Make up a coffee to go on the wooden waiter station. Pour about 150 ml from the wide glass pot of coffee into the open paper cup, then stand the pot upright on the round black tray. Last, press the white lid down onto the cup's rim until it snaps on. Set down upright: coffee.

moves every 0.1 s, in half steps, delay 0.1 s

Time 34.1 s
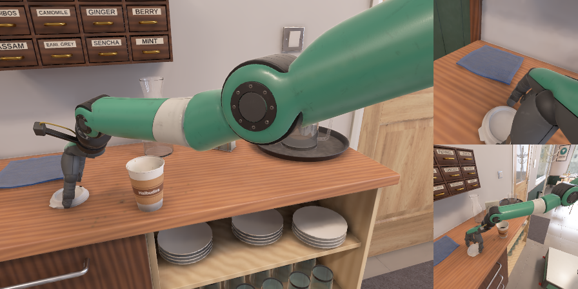C522 R405594412468594486461500592047t522512653i521605655m509554593

Rt500504500i501496500m500500497
Rt500506500i501494500m500499496
Rm500500496
Rt500509500i500492500m500500496
Rm500500496
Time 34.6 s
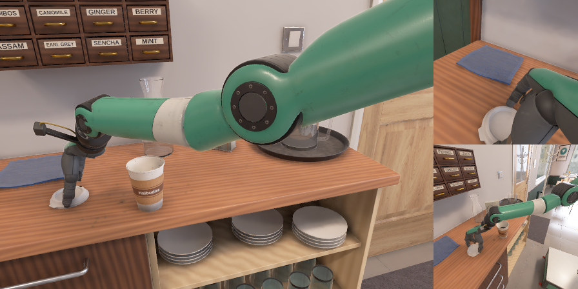C522 R405594412468594486461500592046t522513653i522604655m509554588

Rm500500496
Rm500500496
R500498500
R500494500m500500496
R500488500
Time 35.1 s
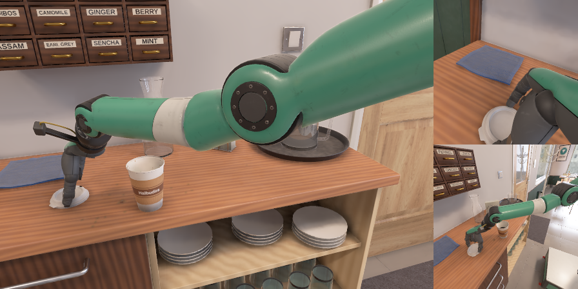C522 R405594412468594486461500592045t521513654i521604655m509554583

R502478500
R506460500m500502498
R513442499
R530426495
R545416493
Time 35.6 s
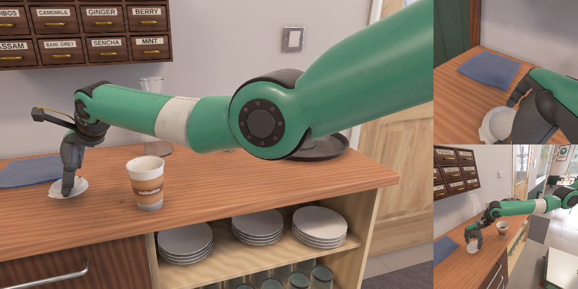C522 R407583412468594487461500592046t521514654i521604655m509556579

R556414489
R563416489
R573428488
R584442484
R597464483
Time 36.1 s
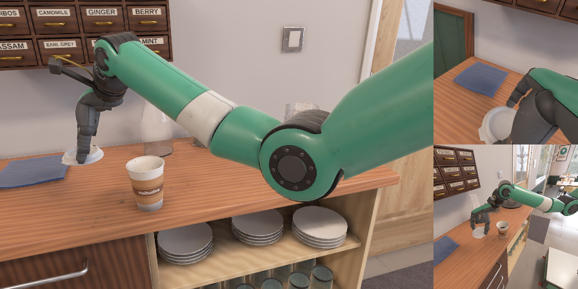C522 R425561409467594487461499592046t521514654i521604655m509556579

R603482483
R605498483
R603506483
R597508483
R584508484
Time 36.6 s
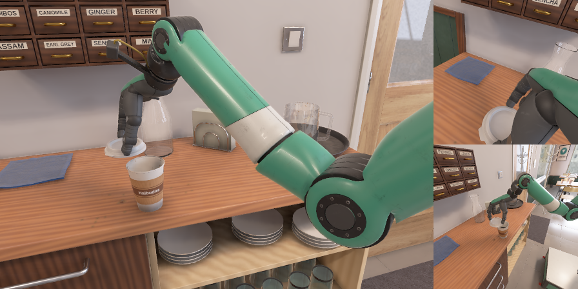C522 R456559403467594487461499592046t521514654i521604655m509556579

R560506490
R536504495
R515502498
R504500501
hold
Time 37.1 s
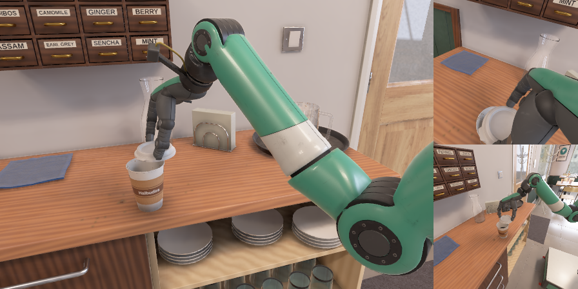C522 R465559402468594487461500592046t521514654i521604655m509556579

hold
R498506500503500505500
R496512499506500510500
R494518500506500516500
R489522501507500520500
